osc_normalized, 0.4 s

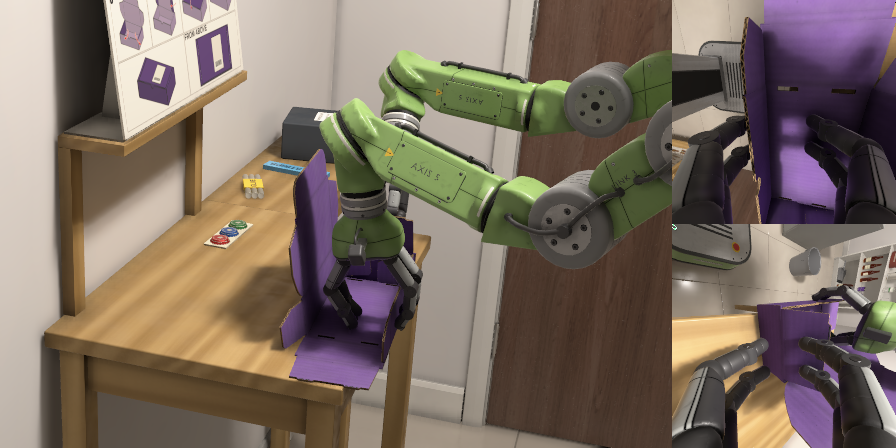R 492 -122 900, -3 70 -72, -4 72 70, 33, tips 18 -25 146, 18 24 147, -18 25 146, -18 -25 147. L 452 47 843, -17 -6 -98, 98 4 -17, 48, tips 18 32 146, 18 -33 147, -18 -33 146, -18 33 147. Base. Camera 188 1383 1498, 22 -90 -36, -96 -26 6

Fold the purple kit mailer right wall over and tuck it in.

[-0.004, 0.102, -0.016, -0.353, -0.016, -0.004, 0.46, 0.000, 0.000, 0.000, 0.000, 0.000, 0.000, 0.000, 0.000, 0.000, 0.000, 0.000, 0.000, 0.000, 0.002, 0.001, 0.000, 0.000, 0.000, 0.12, 0.000, 0.000, 0.000, 0.000, 0.000, 0.000, 0.000, 0.000, 0.000, 0.000, 0.000, 0.000, 0.000, 0.000, 0.000]
